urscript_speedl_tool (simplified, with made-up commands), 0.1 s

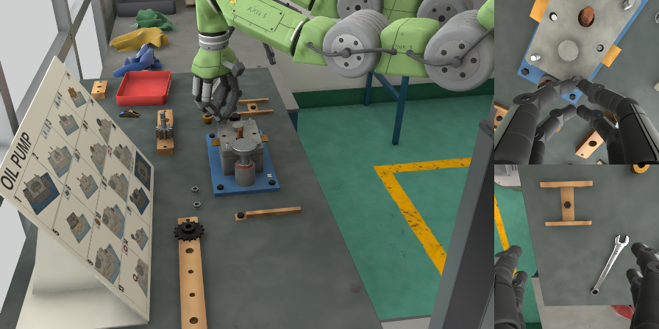R -18 495 1274, 0 100 0, -99 0 -13, 126, tips 18 -74 147, 18 74 146, -18 74 147, -18 -75 147. L -72 512 1011, 0 100 0, -79 1 -61, 2, tips 19 9 147, 18 -9 147, -18 -7 147, -18 8 147. Base. Camera 606, -1 54 84, 100 2 0

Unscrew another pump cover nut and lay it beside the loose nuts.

right: speedl(in_tool([0.000, 0.000, 0.000, 0.00, 0.00, 0.00]), a=5)
right: rq_move(0)
right: set_thumb([0.000, 0.000, 0.000])
right: set_index([0.000, 0.000, 0.000])
right: set_middle([0.000, 0.000, 0.000])
right: set_ring([0.000, 0.000, 0.000])
left: speedl(in_tool([0.000, 0.000, 0.000, 0.00, 0.00, 0.00]), a=5)
left: rq_move(255)
left: set_thumb([0.001, -0.085, -0.020])
left: set_index([0.000, 0.021, -0.020])
left: set_middle([0.000, 0.053, -0.020])
left: set_ring([0.000, -0.033, -0.019])
set_base([0.000, 0.000, 0.00])
